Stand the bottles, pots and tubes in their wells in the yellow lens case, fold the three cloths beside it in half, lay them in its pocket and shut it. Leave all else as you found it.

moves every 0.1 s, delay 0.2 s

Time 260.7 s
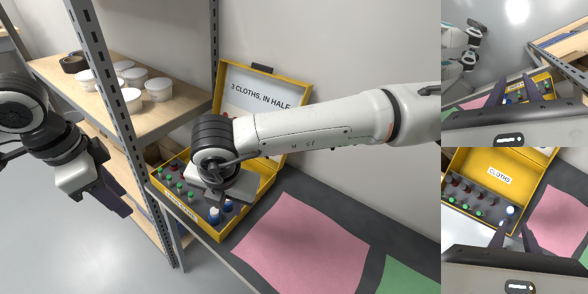C541 R509613320507597524596500472042e575531296 L453602317518598509454500589046e377546270 E503541

R523498491497484500500 L530503504499515502500
R523497491496483500500 L530502505500514503500
R523497491496483500500 L530502505500514503500
R523498490496484500500 L530502505500514502500
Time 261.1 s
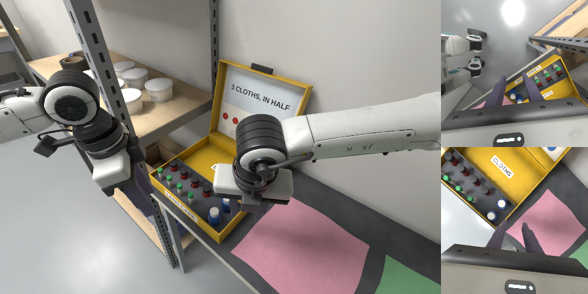C541 R518612316501598521600500495043e590530291 L465603319515599504472500596046e388547283 E503541

R523498490496484499503 L530502505500514502500
R523497491496484499500 L530503505500514502500
R524497491496484499500 L530503505500514502500
R524498491497483499500 L530502506501514502503e531496516
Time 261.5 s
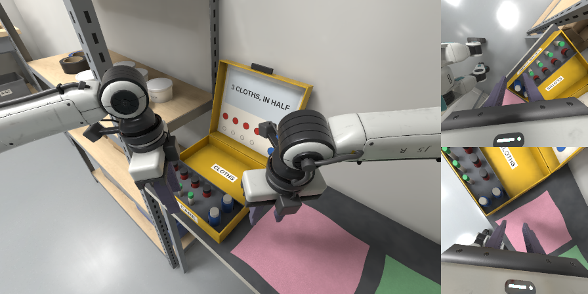C541 R528611312497599515598500520046e602530285 L479604321512599500494501600046e401548293 E503541

R524498490497483499500 L529502506501514503500
R524498490496484498500 L529502505501514503500
R524498491496484498500 L530503505501514502500
R524497491497483498503 L530503506501514502500
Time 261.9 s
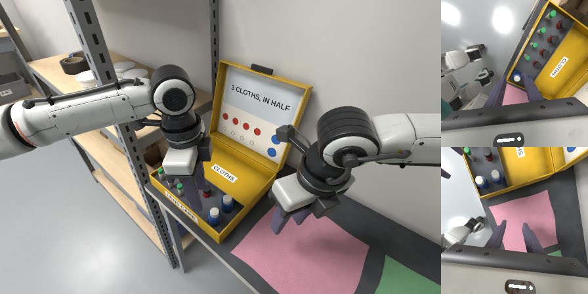C541 R539610308495599509590500544046e612531278 L492606323507600498516500599049e416547299 E503541

R525497490497483498500 L530502506501514502500
R525498491497484498500 L530501505501514502500
R524498491497484497500 L529502506502514502500
R524497491498484497500 L528502506502513502500
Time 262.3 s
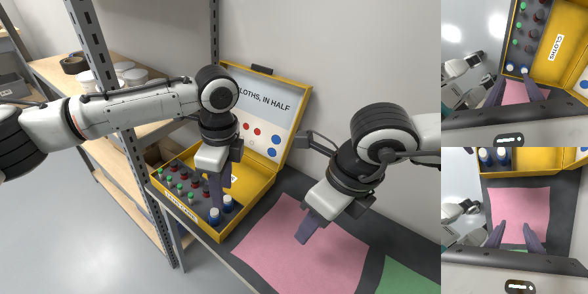C541 R551609303496600503574500568049e620531270 L507607326503600498540501592049e432546303 E503541

R521497492498486498500e509496486 L525502505501511501500
R517498494498489498500 L520502504501509501500
R511499497499492498500 L513501503502507501500
R506500498499495499500 L508500502501504500500
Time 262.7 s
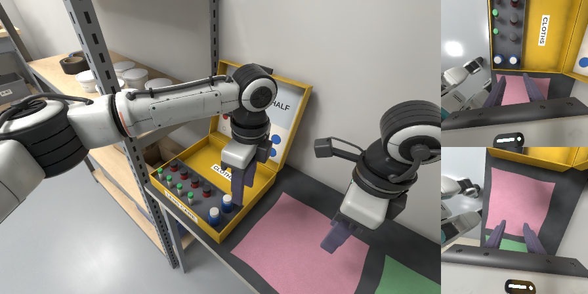C541 R559607300499600500559500581049e624530263 L517607328500600499554501584049e445545303 E503541

R503500498 L504500501
hold
R500500500
hold
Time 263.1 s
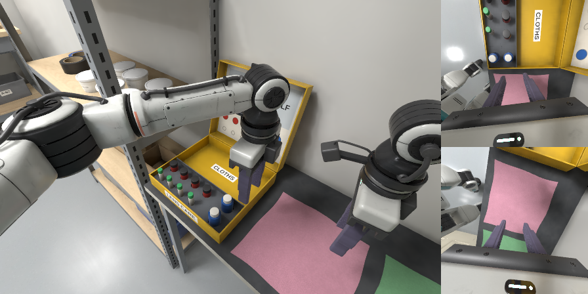C541 R561607300500600500556500583049e625530262 L518607328500600500556500583049e448545303 E503541

B500500498
B500500488
B500500472
L502500500 B500500460
R501500499 B500500458
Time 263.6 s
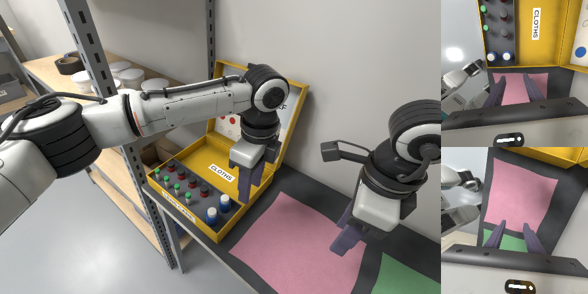C541 R561607300500600500556500583049e625530262 L518607328500600500556500583049e448545303 E503541

B500500468
L499500500
R499500501 L498500500
hold
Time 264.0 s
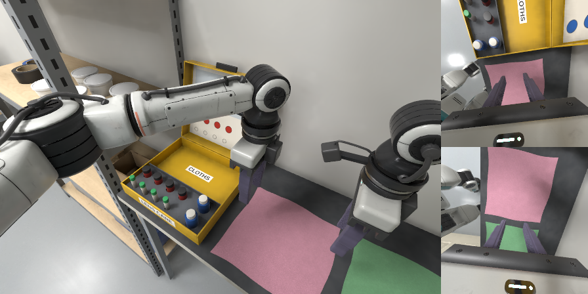C541 R561607300500600500556500583049e625530262 L518608328500600500556500583049e448545303 E503541

hold
hold
R500505500 L500505500
R500511500 L499512500
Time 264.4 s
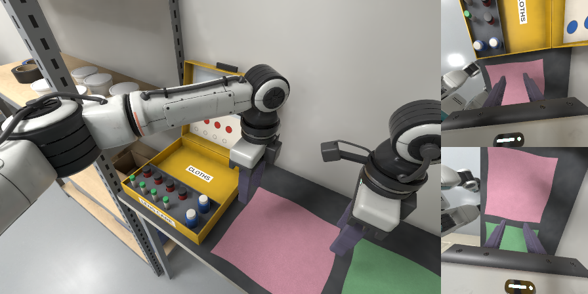C541 R561607300500600500556500583049e625530262 L518607328500600500556500583049e448545303 E503541

R500519500 L499519500
R500525500 L500525500
R500530500 L500530501
R499533501 L500533500
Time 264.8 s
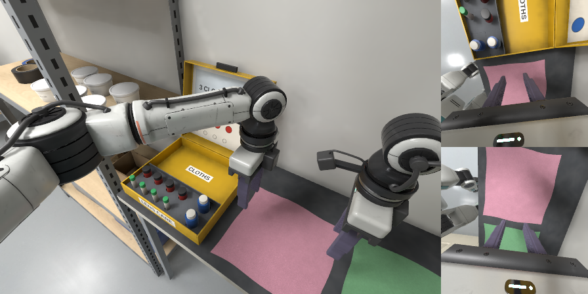C541 R561615300500600499556501583049e625533263 L518615328500600500556500583049e447549303 E503541

R499534501 L500534500
R500533500 L500533500
R500529500e496510505 L500528500
R500523500e496505505 L500523500
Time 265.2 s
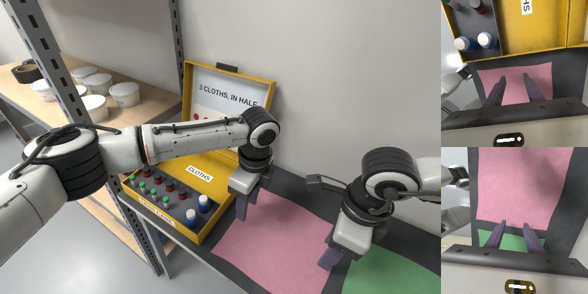C541 R560630300500600499556501583049e623540266 L518630328500600499556501583049e448557301 E503541

R500515500501499500500e497505503 L500516500
R500509500 L500509500
R500504500 L500504500
hold
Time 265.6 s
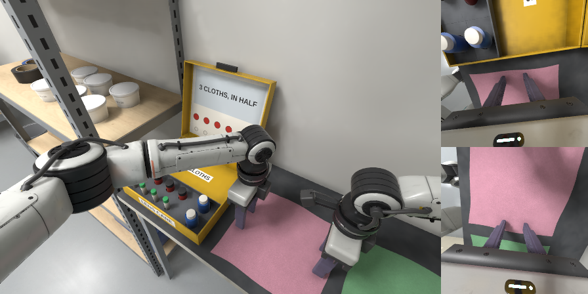C541 R560638300500600500556500583049e622542267 L518638329500600500556500583049e449561300 E503541

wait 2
R500500500 L500501500
R500501500 L500502500
R500502500 L500503500
L500504500
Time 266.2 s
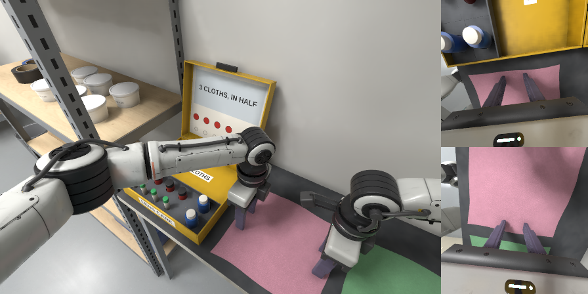C541 R560638300500600500556500583049e622542267 L518638329500600500556500583049e449561300 E503541

R500501500 L500505500
R500502501
L500504500
L500504500500500500500
R500503500500500500493 L500504500500500500493
R500502500
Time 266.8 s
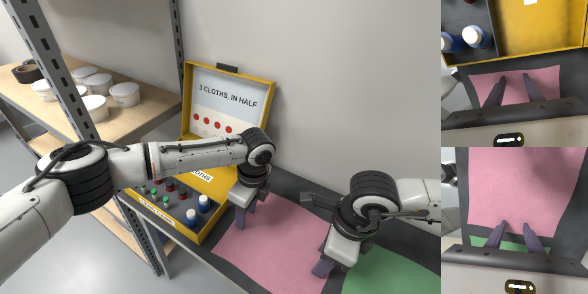C541 R561638300500600500556500583049e622543268 L518638329500600500556500583049e449561300 E503541

hold
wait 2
L500503500
hold
hold
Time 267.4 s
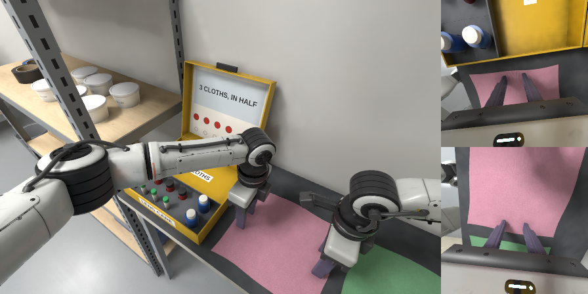C541 R560638300500600500556500583049e622543268 L518638329500600500556500583043e449561300 E503541

hold
hold
R500502501500500500490 L499503500500500500490
hold
L500504500
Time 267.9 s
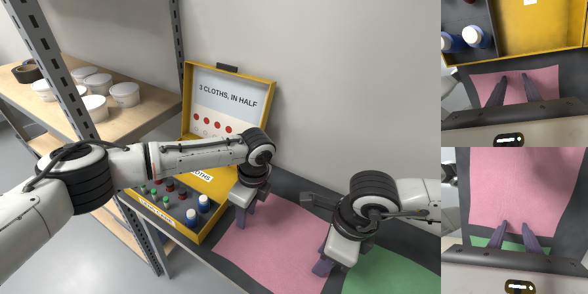C541 R560638300500600500556500583033e622543268 L518638329500600500556500583042e449561300 E503541

hold
hold
hold
R501503500500500500492 L499503500499500500492
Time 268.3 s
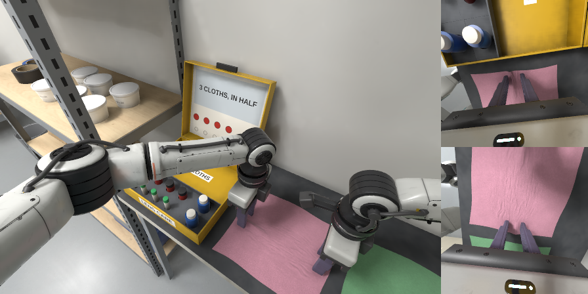C541 R560638300500600500556500583033e622543268 L518638329500600500556500583033e449561300 E503541

hold
R500502501 L500504500500500500500
hold
hold
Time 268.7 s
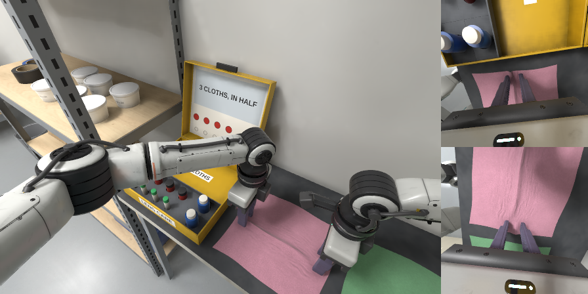C541 R560638300500600500556500583033e622543268 L518638329500600500556500583025e449561300 E503541

hold
R501502500500500500492 L499504500500500500490
hold
hold
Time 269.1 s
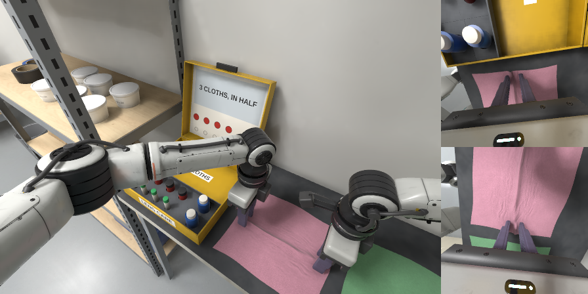C541 R560638300500600500556500583017e622543268 L518638329500600500556500583025e449561300 E503541

R501503500
hold
hold
R501502500500500500491 L500504501499500500493
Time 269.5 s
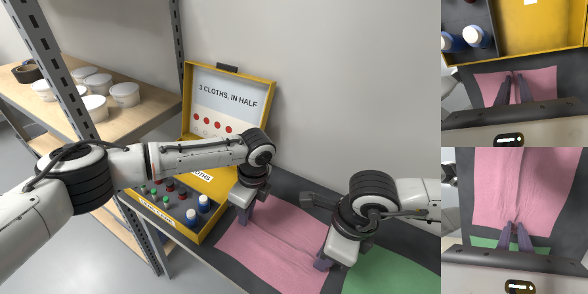C541 R560638300500600500556500583017e622543268 L518638329500600500556500583016e449561300 E503541

hold
hold
R501503500
hold
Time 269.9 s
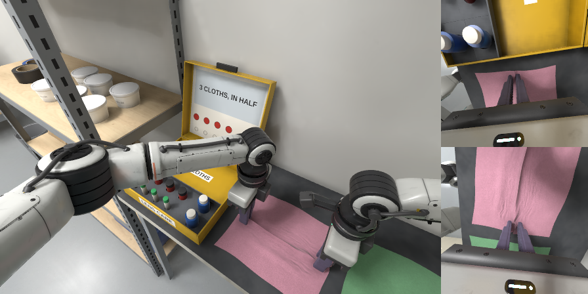C541 R560638300500600500556500583017e622543268 L518638329500600500556500583009e450561300 E503541

hold
R501503500500500500495 L500505501500500500495
hold
L500504501
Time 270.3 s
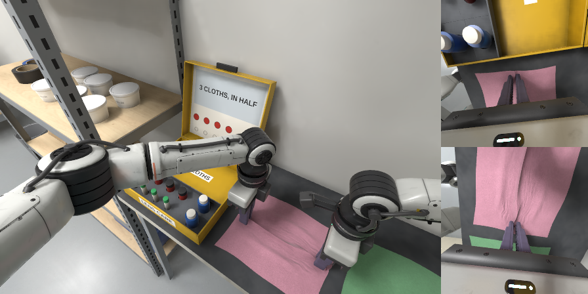C541 R560638300500600500556500583002e622543268 L518638329500600500556500583009e450561300 E503541

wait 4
L500503502
hold
hold
hold
L500504502
hold
hold
L500503502
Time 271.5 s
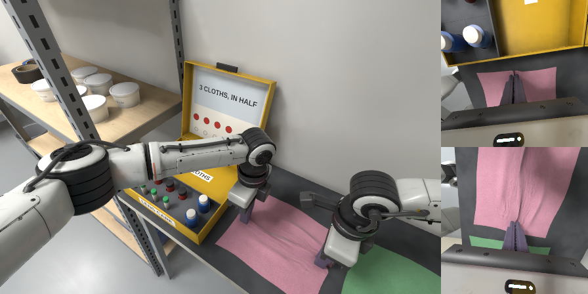C541 R560638300500600501556500583002e622543268 L518638328500600499556501583002e450561300 E503541

hold
hold
L500504502
hold
hold
L500503502
hold
hold
L500504502
hold
hold
L500503502
hold
hold
L500504502
hold
hold
L500503502
hold
hold
L500504502
hold
L500503502
hold
L500504502
hold
L500503502
hold
hold
L500504502
hold
hold
L500503502
hold
hold
L500504502
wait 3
R501500499 L500502502
R501498499 L500499502
R500494500 L500495502
R500491500 L499491501
R500489500 L499489501
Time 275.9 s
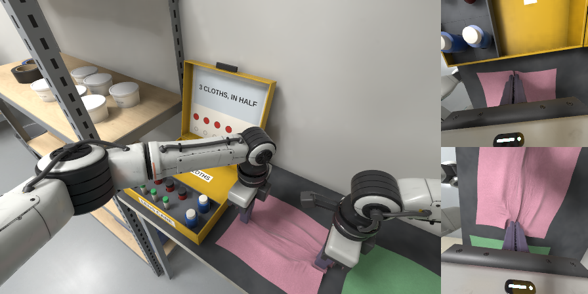C541 R560636300500600500556500583002e622542267 L518637329500600500556500583002e449561300 E503541

R500487500 L500488501501499500500
R500487500499500499500 L500487501
R500488500 L499487501
R500490500 L499489500
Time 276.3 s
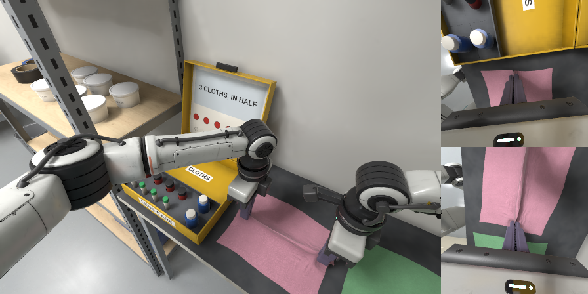C541 R560632300500600500556500583002e623540266 L518632329500600501555500583002e448558301 E503541

R501492499 L500492500
R501494500 L500494501500500500500
R500496500 L500496501
hold
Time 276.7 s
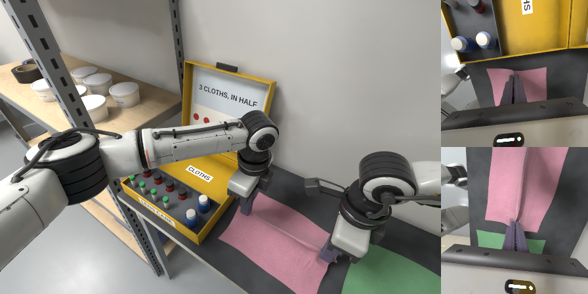C541 R560627300500600500556500583002e623538266 L518628329500600500555500583002e448557301 E503541

R500500500
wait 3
R500496500 L500496500
R500491500 L499491500
R501486500 L499485500
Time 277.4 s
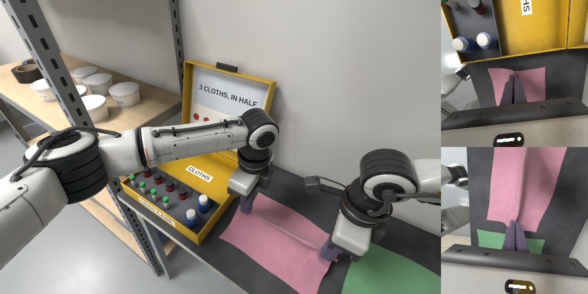C541 R560627300500600500556500583002e623538266 L518627329500600500555500583002e448556301 E503541

R501481499500501500500 L500481499
R500477500 L500477500500500500500
R501475501e500487498 L500474501501501499500
R501473504501500499500 L500474503
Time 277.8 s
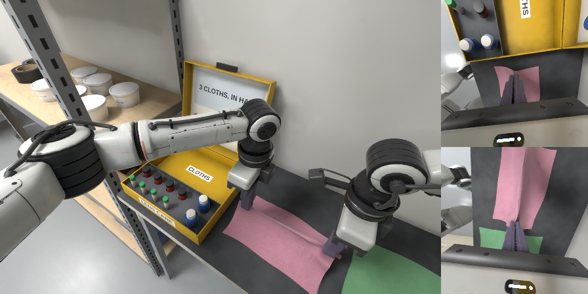C541 R560620300500600500556500583002e624535264 L518620329500600501556499583002e447552302 E503541

R502473505502500498500 L501474505502500499500
R503474506503500498500 L502474506503500498500e497484502
R503475507503500498500 L503474507503500498500
R503475508503500497500 L503474508503500498500
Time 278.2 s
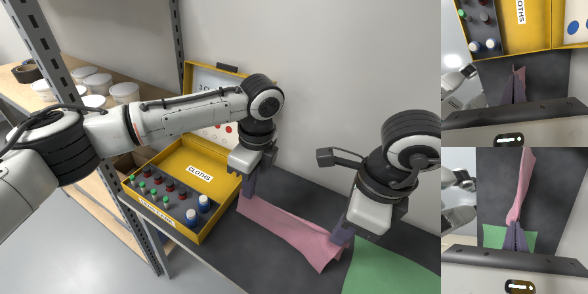C541 R561608302502600503556497583002e625530263 L518608330502600503556496583002e446546303 E503541

R503476509504500496500 L503475509504500497500
R502479508504500497500 L502479509504500497500
R502484506503500498500 L502484507503500498500
R502489505502500498500 L502489505502500499500
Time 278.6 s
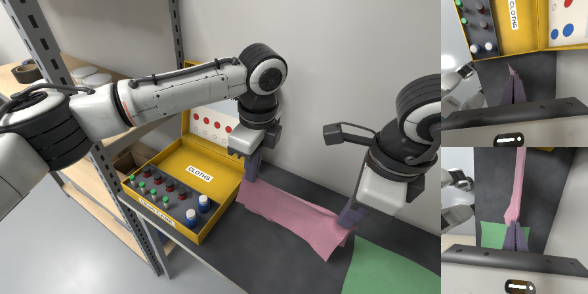C541 R562597305506599509556490582002e624526263 L520597334506599509556489582002e445541303 E503541

R502493504 L501493503502500500500
R501496502 L500497502501500500500
L500499500
hold
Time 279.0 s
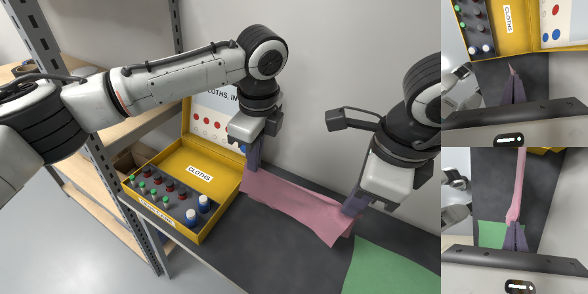C541 R563593307508599511556487582002e623524263 L520593336508599512556486582002e445539303 E503541

hold
hold
hold
hold
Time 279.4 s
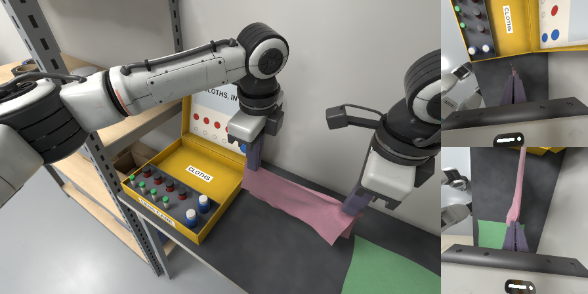C541 R563592307508599511556487582002e623524263 L520593336508599512556486582002e445539303 E503541

hold
hold
hold
hold
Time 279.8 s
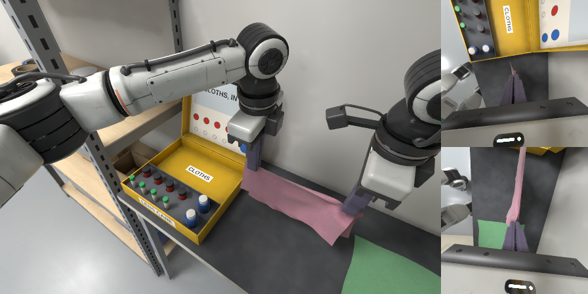C541 R563592307508599511556487582002e623524263 L520593336508599512556486582002e445539303 E503541

hold
hold
hold
hold
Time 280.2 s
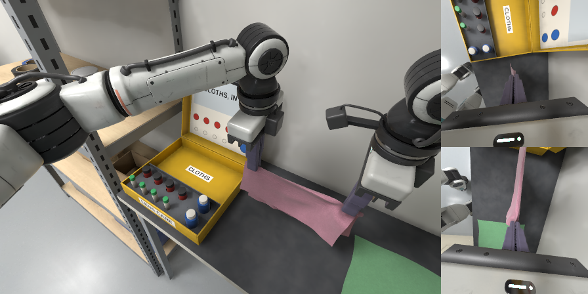C541 R563592307508599511556487582002e623524263 L520593336508599512556486582002e445539303 E503541

hold
R500500501 L499500501
R496500503501500500500 L496500504
R492500507 L492499507501500499500
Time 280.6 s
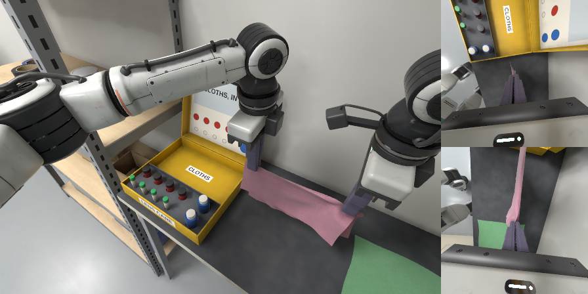C541 R563592307508599511556487582002e623524263 L520593336508599512556486582002e445539303 E503541

R487499512501500499500 L486499512
R482498516501500499500e482491519 L482498516501500499500
R478498519502500499500 L479498519502500499500
R477497521502500499500 L476498521502500499500
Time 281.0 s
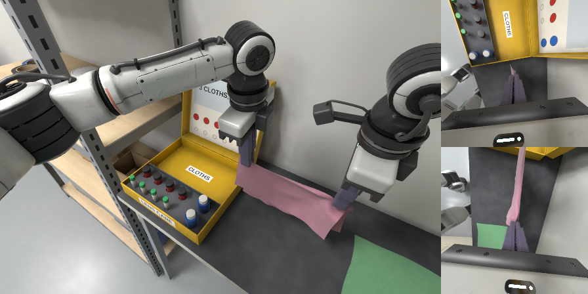C541 R557592312509599512556485582002e618522269 L515592341509599513555484582002e440540304 E503541

R476497521502500499500 L475498522502500499500
R475498522503500499500 L475498522502500499500
R476498522503500498500 L475498522502500499500
R476498522 L475498522502500499500e484497498
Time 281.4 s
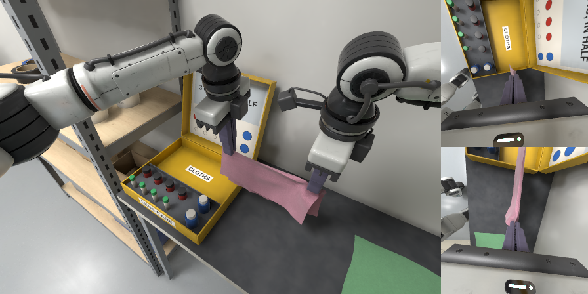C541 R547591322510598515556482581002e607520279 L504591350511598515555481581002e432540303 E503541

R476498522502500499500 L475498522503500499500
R476498522503500499500 L476497522
R476498522503500499500 L476498522502499499500
R477498523503500498500 L477498523503499498500
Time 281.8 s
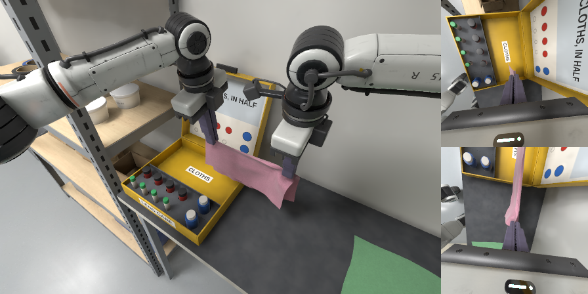C541 R536591332513598518555478580002e595519287 L493591360513597518555478580002e426540302 E503541

R477499524503499498500 L477500524503500498500
R478500524504499498500 L477500525503500498500
R479500525504500498500 L478500525504500498500
R480500526504500498500 L479500525504500498500
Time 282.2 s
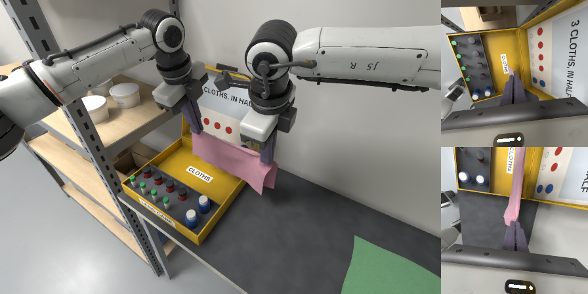C541 R525590342515596522554474580002e581520292 L483590371516596522554473580002e422541301 E503541

R480501526504500498500 L479501526504500498500
R481503527505500497500 L480502527505500498500
R483506528505500497500 L482505527505499498500
R486509529505500497500 L485508528505499497500
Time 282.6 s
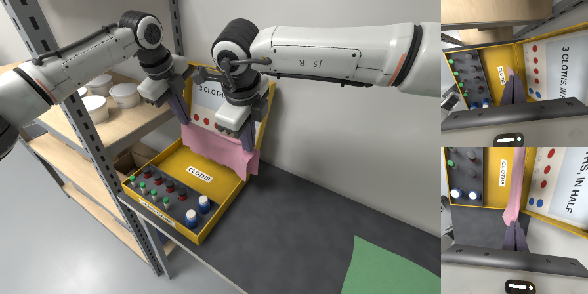C541 R516591353519595527553467578002e567522295 L473591382519594528553466578002e421541301 E503541

R493513528506500497500 L493514528505500497500
R500518526506499496500 L499518526506500497500
R506518521505499497500 L504517520505500498500
R508516514504500498500 L507515514504500498500
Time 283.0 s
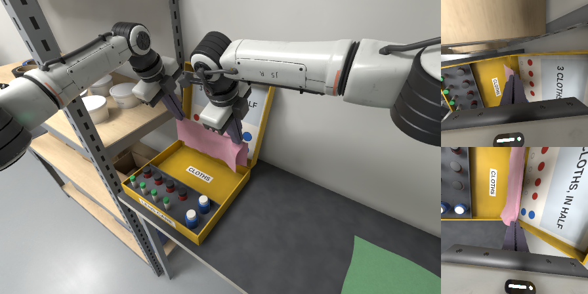C541 R512597365523591533551459576002e555527296 L470597394523591534551459575002e425544302 E503541

R507511509503500499500 L506511509
R504507506502500499500 L503506505502500499500
R502503503 L501503503
L500501501
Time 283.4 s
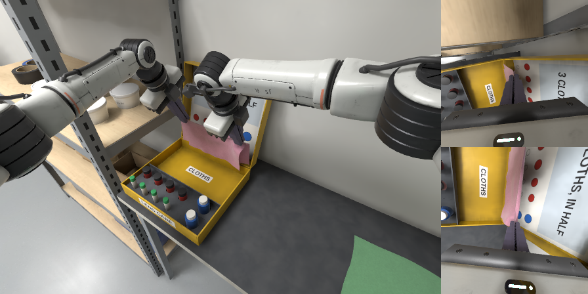C541 R515602370525589537550455574002e555530297 L472602398526589537550455574002e429547302 E503541

R501500500
hold
hold
hold
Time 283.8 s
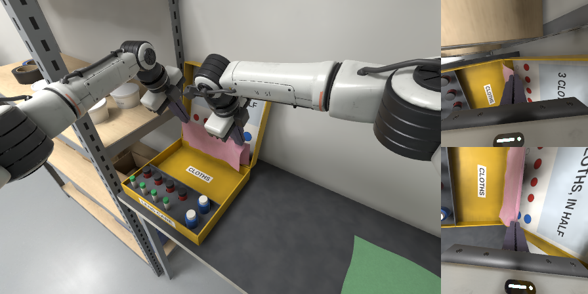C541 R515602370525589538550455574002e555530297 L472602398526589538550454573002e429547302 E503541

hold
hold
hold
hold
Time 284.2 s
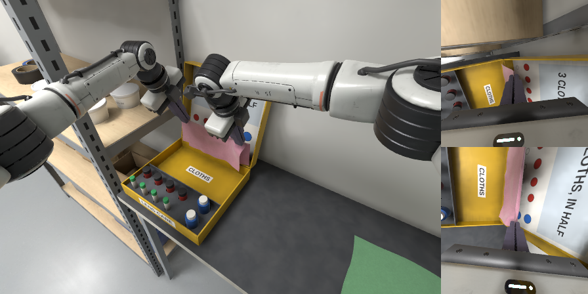C541 R515602370525589538550455574002e555530297 L472602398526589538550454573002e429547302 E503541

hold
hold
R500503500 L500503500
R500506499 L500506500
R499511499 L499511500
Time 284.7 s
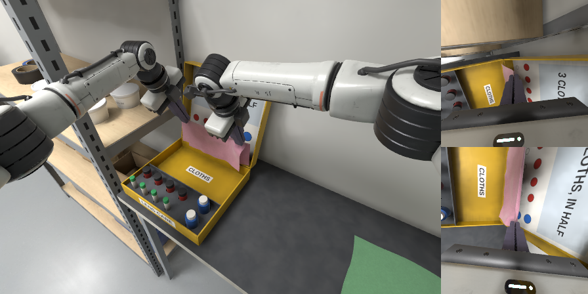C541 R515602370525589538550455574002e555531297 L472602398526589538550454573002e429547302 E503541

R499514498 L498514498
R496515494499500500500 L496515494499500501500
R494514490498500501500 L493514490e486504498
R492513487498500502500 L491512488498499501500e484504498
